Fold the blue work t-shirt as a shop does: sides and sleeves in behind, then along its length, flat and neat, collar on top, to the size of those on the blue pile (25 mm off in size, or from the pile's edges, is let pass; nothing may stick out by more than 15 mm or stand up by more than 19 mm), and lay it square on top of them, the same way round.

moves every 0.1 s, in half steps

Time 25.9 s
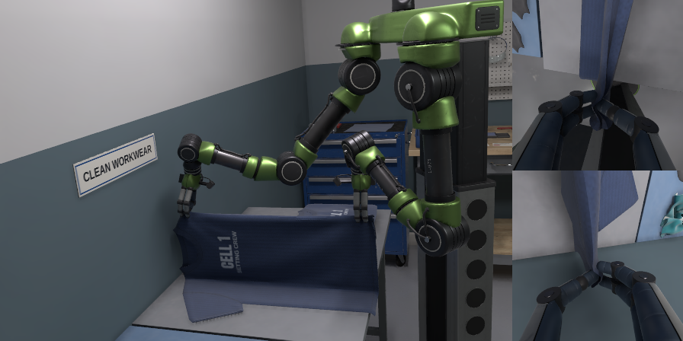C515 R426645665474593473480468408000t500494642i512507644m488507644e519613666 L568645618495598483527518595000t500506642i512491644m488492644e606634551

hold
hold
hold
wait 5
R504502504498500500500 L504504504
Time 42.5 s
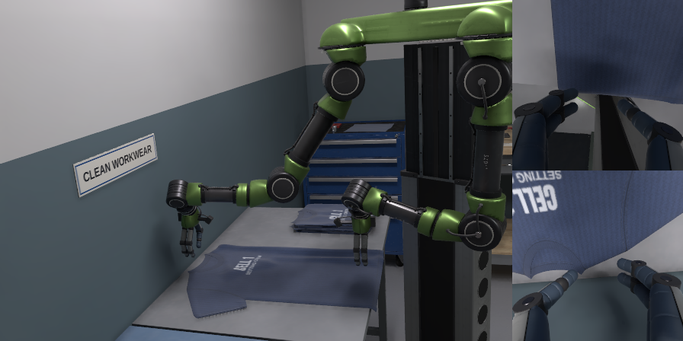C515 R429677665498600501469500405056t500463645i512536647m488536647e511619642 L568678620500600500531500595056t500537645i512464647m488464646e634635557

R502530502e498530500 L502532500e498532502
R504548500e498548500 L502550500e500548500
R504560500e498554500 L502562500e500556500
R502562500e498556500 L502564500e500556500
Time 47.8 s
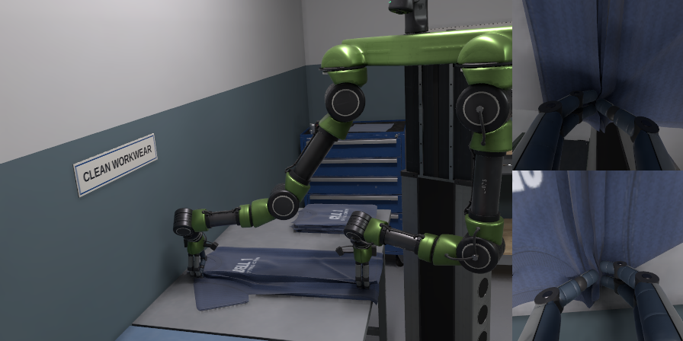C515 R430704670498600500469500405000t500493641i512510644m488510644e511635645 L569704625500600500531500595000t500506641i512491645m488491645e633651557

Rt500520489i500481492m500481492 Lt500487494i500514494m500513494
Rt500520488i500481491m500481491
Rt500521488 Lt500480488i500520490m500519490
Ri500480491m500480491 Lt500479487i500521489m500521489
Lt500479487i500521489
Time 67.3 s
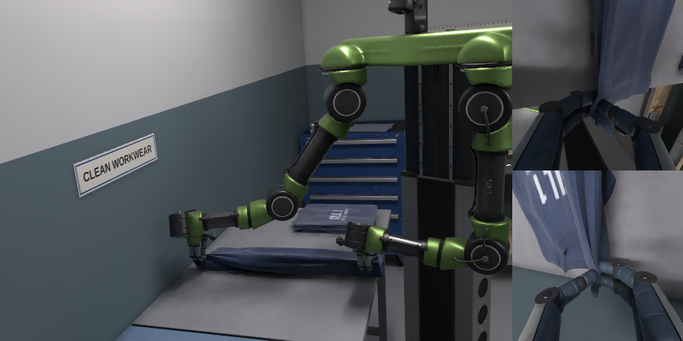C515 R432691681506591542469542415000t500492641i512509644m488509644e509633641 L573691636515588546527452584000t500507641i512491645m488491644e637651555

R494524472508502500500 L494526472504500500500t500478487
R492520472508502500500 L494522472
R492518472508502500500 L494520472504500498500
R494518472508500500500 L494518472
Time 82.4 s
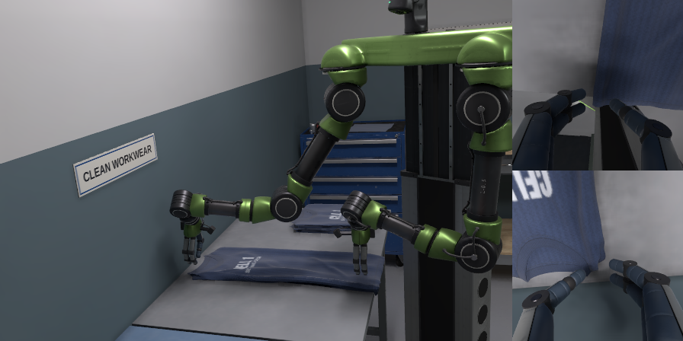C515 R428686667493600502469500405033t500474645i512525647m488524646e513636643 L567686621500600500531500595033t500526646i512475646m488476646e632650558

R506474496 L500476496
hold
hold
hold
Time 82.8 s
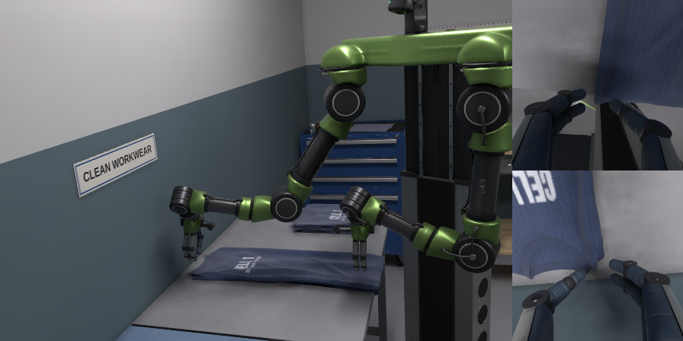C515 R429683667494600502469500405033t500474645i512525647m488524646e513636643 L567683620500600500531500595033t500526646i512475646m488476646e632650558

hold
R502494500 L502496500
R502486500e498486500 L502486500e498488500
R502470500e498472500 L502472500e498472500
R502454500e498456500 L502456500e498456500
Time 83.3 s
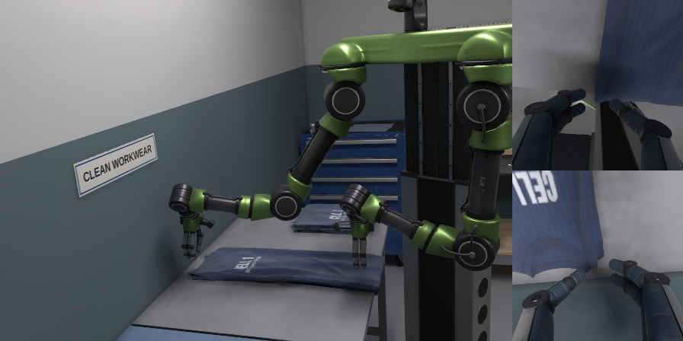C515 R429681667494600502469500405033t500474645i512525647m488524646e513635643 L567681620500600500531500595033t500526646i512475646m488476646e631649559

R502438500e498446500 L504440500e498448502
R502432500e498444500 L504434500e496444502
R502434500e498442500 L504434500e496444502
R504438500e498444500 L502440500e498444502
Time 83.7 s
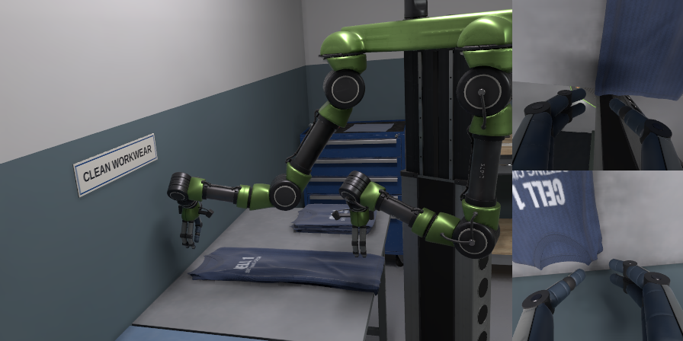C515 R428671667494600502469500405033t500474645i512525647m488524646e512626643 L567670620500600500531500595033t500526646i512475646m488476646e631641559

R504442500e500444500 L502442500e498444502
R504442500e500444500 L502444500e498444502
R502442500e500444500 L502444500e498444500
R502442500e498444500 L502444500e500444500
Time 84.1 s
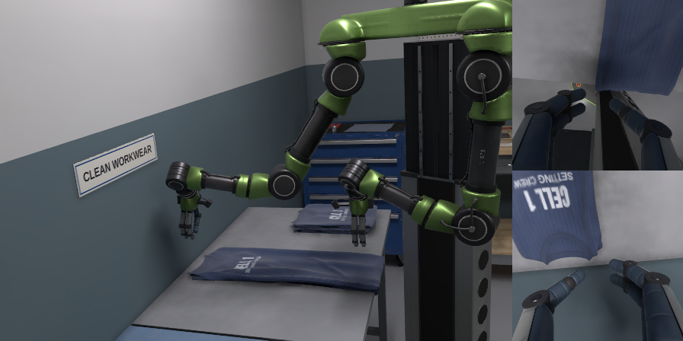C515 R429663667494600502469500405033t500474645i512525647m488524646e512617643 L567663620500600500531500595033t500526646i512475646m488476646e631632559

R502444500e498444500 L502446500e500444500
R502446500e500444500 L504446500e500444500
R504444500e500444500 L504446500e500444500
R504442500e500444500 L504444500e500444500
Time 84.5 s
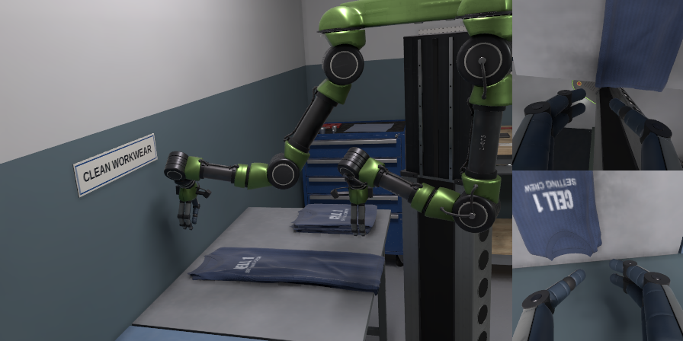C515 R428653667494600502469500405033t500474645i512525647m488524646e512608643 L567653620500600500531500595033t500526646i512475646m488476646e631623559

R504448498e500444500 L502450500e500444500
R502462498e500450500 L502464500e502450498
hold
R502490500
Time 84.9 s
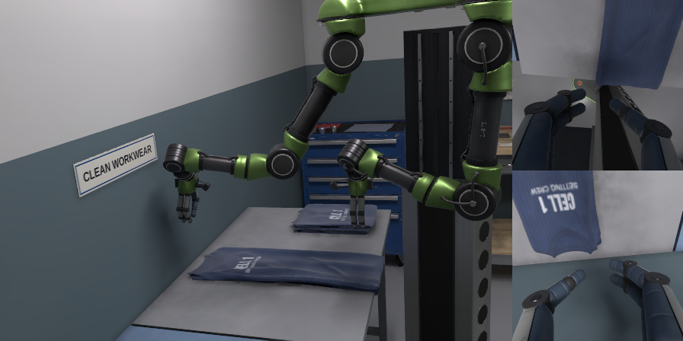C515 R428648666494600502469500405033t500474645i512525647m488524646e513600643 L567648620500600500531500595033t500526646i512475646m488476646e631615559

hold
hold
B500500499
R504496500 B498499494
B496499485
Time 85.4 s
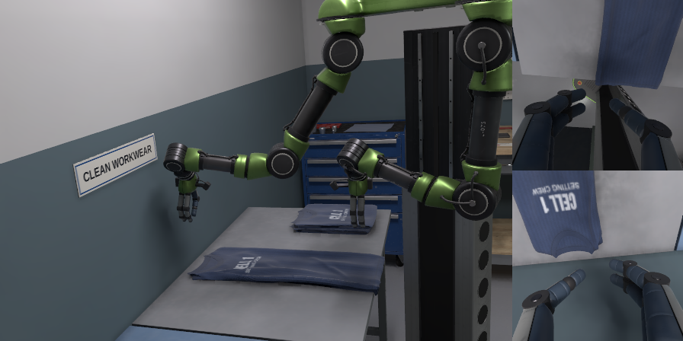C515 R429647668494600502468500405033t500474645i512525647m488524646e513600644 L567647621500600500532500595033t500526646i512475646m488476646e631615559

B493498474
B491497464
B488496455
L504498502 B486496447
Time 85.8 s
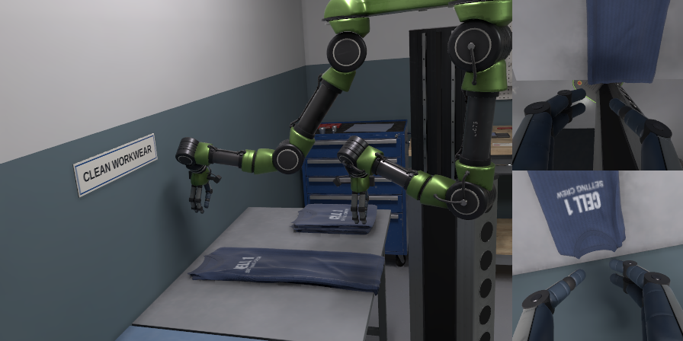C515 R437647688494600503459500409033t500474645i512525647m488524646e519600656 L570647628500600500540500591033t500526646i512475646m488476646e628615560

B483496439
B482495432
B480495426
B479495422
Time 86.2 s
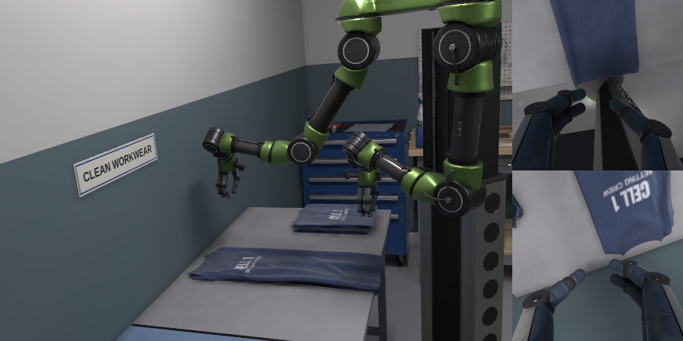C515 R464647732495600504440500420033t500474645i512525647m488524646e533600680 L580647645500600500559500580033t500526646i512475646m488476646e623615565

B478495418
B477495416
B477494415
B477494415
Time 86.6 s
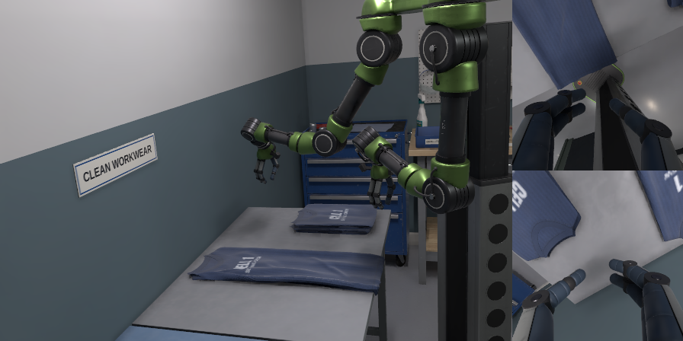C515 R498647768496600505425500434033t500474645i512525647m488524646e558600704 L593647658500600500575500566033t500526646i512475646m488476646e618615571

B478494416
B478495419
B479495424
B481495429
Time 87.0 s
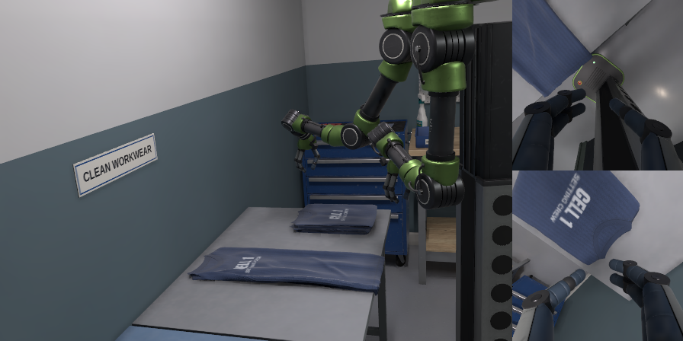C515 R543647798497600506412500453033t500474645i512525647m488524646e587600722 L611647669500600500588500547033t500526646i512475646m488476646e614615579

B483496434
B485496441
B486496449
B489497459
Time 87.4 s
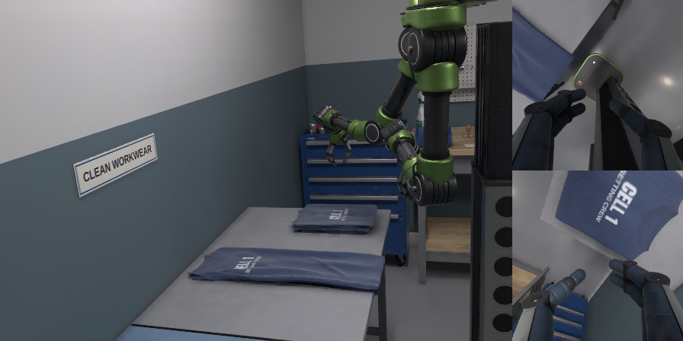C515 R584647814498600506404500471033t500474645i512525647m488524646e611600731 L626647674500600500596500529033t500526646i512475646m488476646e612615585

B491498468
B494498478
B497499488
hold
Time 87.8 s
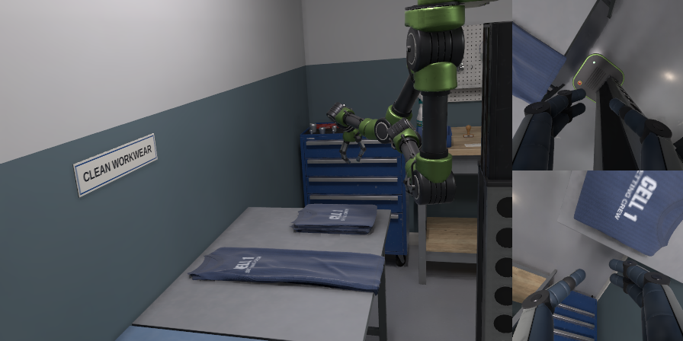C515 R597647817498600507403500476033t500474645i512525647m488524646e621600733 L631647675500600500597500524033t500526646i512475646m488476646e612615588

hold
hold
hold
hold
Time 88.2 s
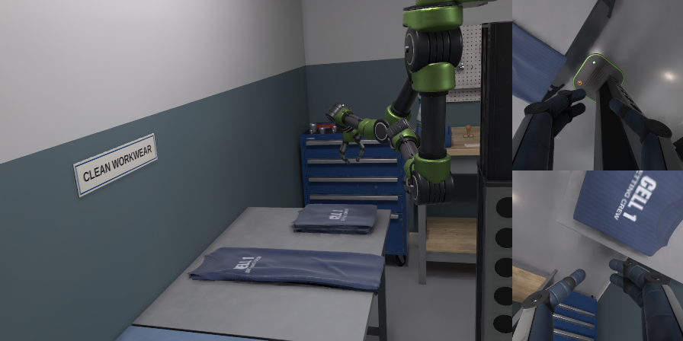C515 R596647817499600507403500476033t500474645i512525647m488524646e621600733 L630647675500600500597500524033t500526646i512475646m488476646e612615588

hold
hold
hold
hold
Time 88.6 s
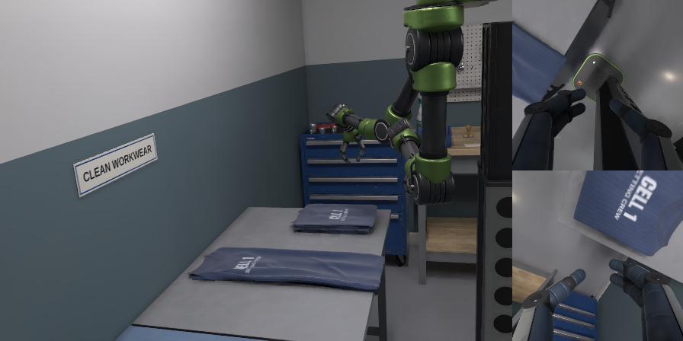C515 R596647817499600507403500476033t500474645i512525647m488524646e621600733 L630647675500600500597500524033t500526646i512475646m488476646e612615588

R492500494500496500500t500491500i500509500m500509500 L494502496504502502500t500508500i500492500m500492500
R484502490498492502500t500488500i500512500m500513500 L488504494510506506500t500512500i500488500m500487500
R478506486498486502500i500511500m500511500 L482506492514508508500
R474506484498484502500 L480508492516510510500m500493500
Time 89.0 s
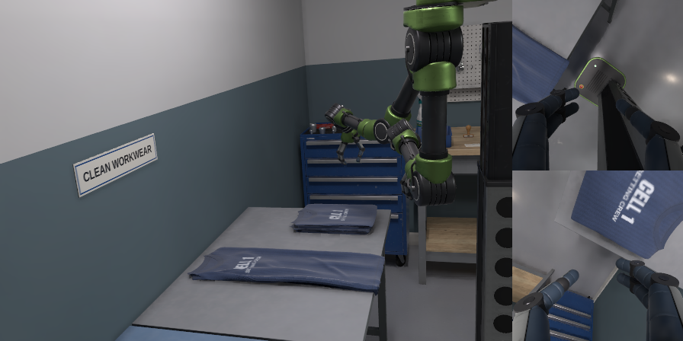C515 R594648816498600505404499472054t500463645i512535647m488535646e620600733 L628648675497600505598502521054t500536646i512465647m488465646e612615585

R470508482498484502500 L476508492518512510500
R468508482498482500500 L474510492520512510500
R466510480496482500500 L472508492520512510500
R466510480496480502500 L472508492520512512500
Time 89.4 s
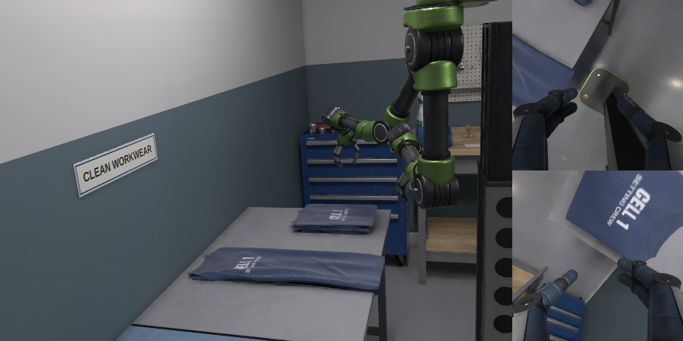C515 R588650813497600504407499463057t500462645i512536647m488536646e619601731 L624650674492599515599505515057t500538646i512463646m488463647e612615580

R464510478496480502500 L472506490520514514500
R462510478498480502500 L470506490522516516500
R462510476498480502500 L470504490522516516500
R460510474498478502500 L466504488522516516500
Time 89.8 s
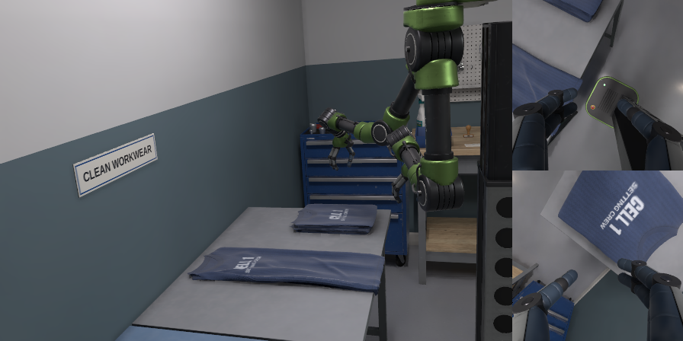C515 R582652810496600502412497452057t500462645i512536647m488536646e617601729 L619650673486595527599512508057t500538646i512463646m488463647e612614573

R460510472496476502500 L466504490522516518500
R460512470496476502500 L464504490522518518500
R458512470496476502500 L464502490522518520500
R458514468498476500500 L462500490522520520500
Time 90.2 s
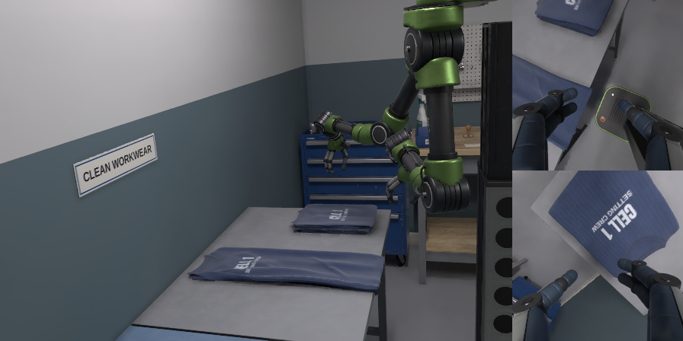C515 R576654806495600499418496443057t500462645i512536647m488536646e616602727 L613651673481590539598520501057t500538646i512463646m488463647e613613566

R456512468498474502500 L462500488522520522500
R456512466498474502500 L460500488522522524500
R456512464496474502500 L460498488522522526500
R456512462496472500500 L458496488522522526500
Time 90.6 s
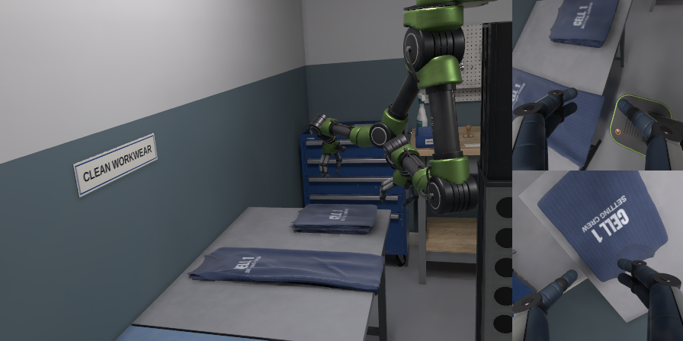C515 R568656800495600496428494430057t500462645i512536647m488536646e614602725 L606651671475581553594534492057t500538646i512463646m488463647e615611559

R458514462496472500500 L458496490520522526500
R456514460498472502500 L458496488520524528500
R456514458498472502500 L456496490518526530500
R456514458498470502500 L456496488518526530500
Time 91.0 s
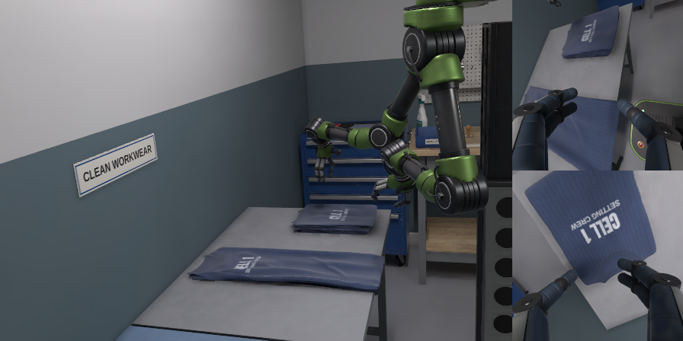C515 R561659794496600494440493420057t500462645i512536647m488536646e613603722 L599650670472571565586549484057t500538646i512463646m488463647e619610553

R456514456498470502500 L454494490518526530500
R456514456498470500500 L452494488516526532500
R458514454498470500500 L452494490516528534500
R458516454498470500500 L452496488514528534500
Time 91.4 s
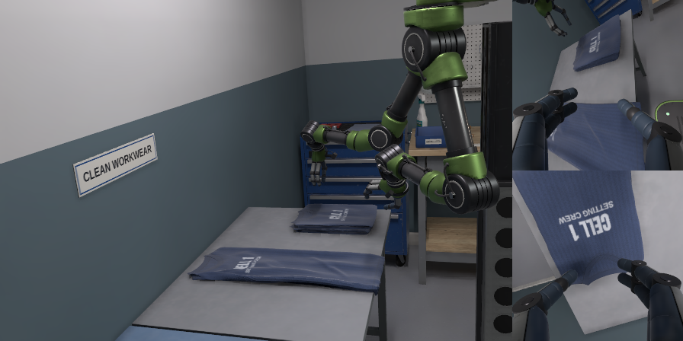C515 R554661788497600492454492411057t500462645i512536647m488536646e612604719 L591649669471559575573564477057t500538646i512463646m488463647e623608550

R458516452496470502500 L452498488514530534500
R458516452498470502500 L450496490512530536500
R460516450498470502500 L450498490510530536500
R463516448498470502500 L450500490508530536500
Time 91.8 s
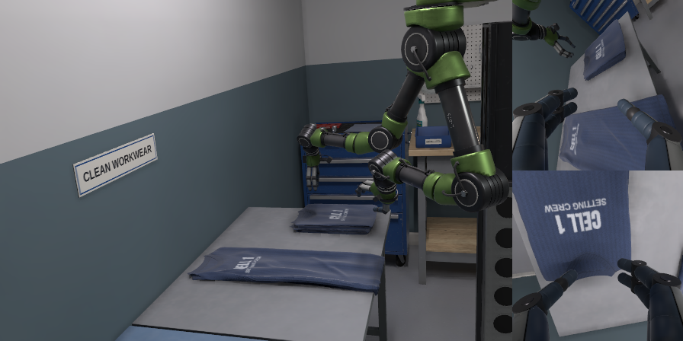C515 R547664780498600490470490405057t500462645i512536647m488536646e611604716 L583648668474549583555578471057t500538646i512463646m488463647e629607551

R463516448498470500500 L450500490508530536500
R463514448498468500500 L448502489506532538500
R463514446498468500500 L448504489504532538500
R465514446498468502500 L448506489502532538500
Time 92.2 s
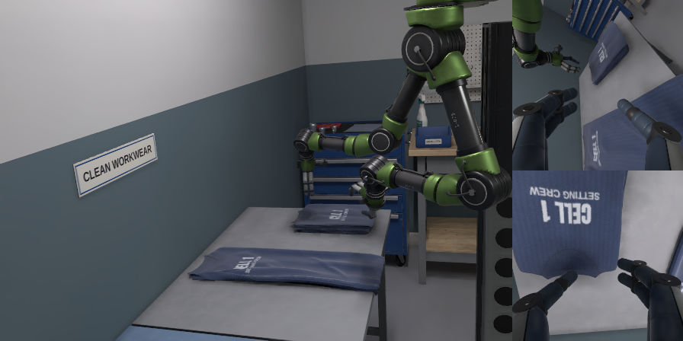C515 R541667772500599489487489401057t500462645i512536647m488536646e610605712 L575649667481541589532588466057t500538646i512463646m488463647e634608555

R465516444498470502500 L448508489502532538500
R467516444500470502500 L448510489500534538500
R469516444500470500500 L448512489498534538500
R469516444500468500500 L448514489496534538500
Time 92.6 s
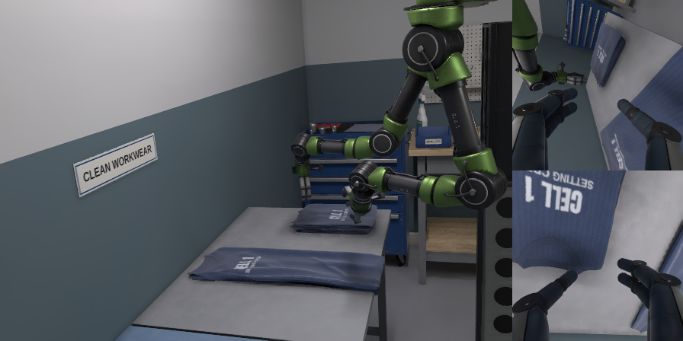C515 R535670763502599489503489401057t500462645i512536647m488536646e610606709 L566650665490538592507592462057t500538646i512463646m488463647e635609562

R469514444500468502500 L448516489496534538500
R471514442500468502500 L448520491494534538500
R473514442500470502500 L448522491492534538500
R473514442500470502500 L448524491490534538500
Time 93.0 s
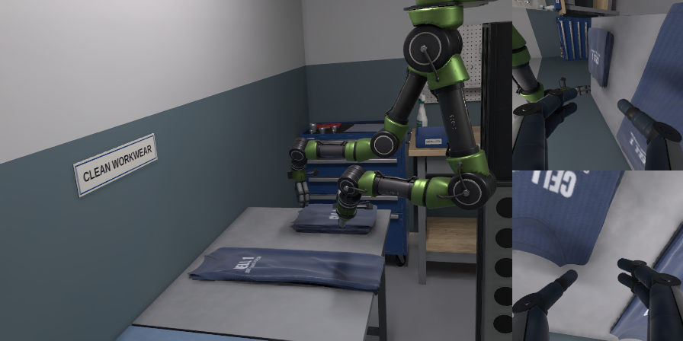C515 R530672754503599489521489403057t500462645i512536647m488536646e610606706 L558654664499540592480590461057t500538646i512463646m488463647e632611568

R475514442500470502500 L448524491490534538500
R477514442500470502500 L448526491488536536500
R477514442500470502500 L448528491486536536500
R479514444500472502500 L448530491486534536500
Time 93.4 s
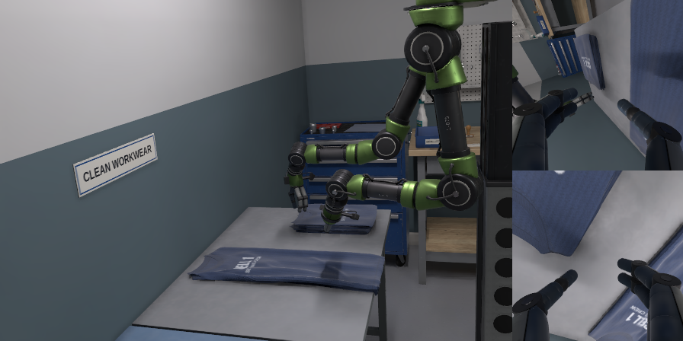C515 R526675745504599490537489408057t500462645i512536647m488536646e610607703 L549658663509546588455581462057t500538646i512463646m488463647e626613574

R479512444500472502500 L448532491484534534500
R481512444500472502500 L450534494484534534500
R483512442500472502500 L452534494482534534500
R483512442502472502500 L452534494480534534500
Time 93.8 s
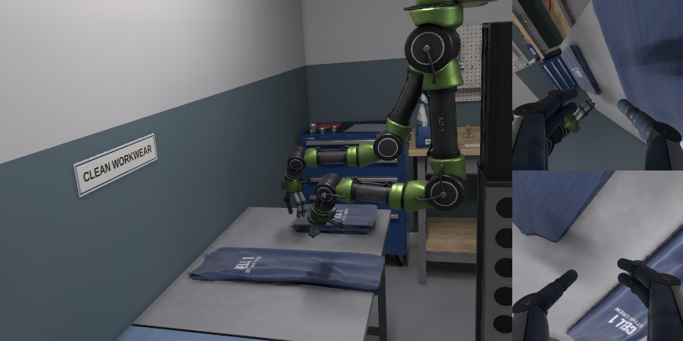C515 R523677736505599491551490414057t500462645i512536647m488536646e610608700 L541664662516556581434567466057t500538646i512463646m488463647e620614579

R485512444502472502500 L452532494480532532500
R485512444502472502500 L452534494478532530500
R487512446502474502500 L454532494478532530500
R487512446502474502500 L454534494478532530500
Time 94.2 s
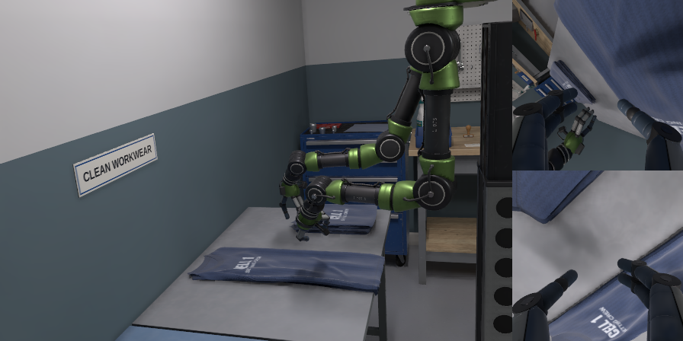C515 R520679728505600493562491422057t500462645i512536647m488536646e611608697 L535669661519567572420553472057t500538646i512463646m488463647e613615583

R489512446500476502500 L456532496478532528500
R491510446500474502500 L456532496476532528500
R491510448500476504500 L458530496476532526500
R490510450502476504500 L460530496476530526500
